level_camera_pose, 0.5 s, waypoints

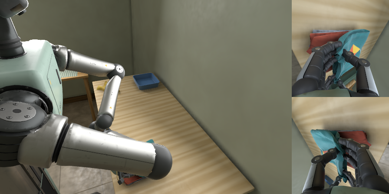R -70 795 493, 51 83 25, -79 56 -25, 1, tips 0 -7 143, 23 5 144, 0 12 146, -23 5 144. L -114 795 625, 55 82 14, 76 -56 32, 5, tips 0 9 143, 23 -5 145, 0 -13 147, -23 -7 145. Base. Camera 897, 0 57 82, 100 0 0
R483699373551583525421556475001t500500500i500500500m500500500r500500500 L472699406555582514576444532005t500500500i500500500m500500500r500500500 B500500500

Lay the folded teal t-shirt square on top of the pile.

R478704371552581526422558476000t500507497i500499499m500492497r500499499 L467704404557581514575442532000t500491496i500501499m500509497r500503499
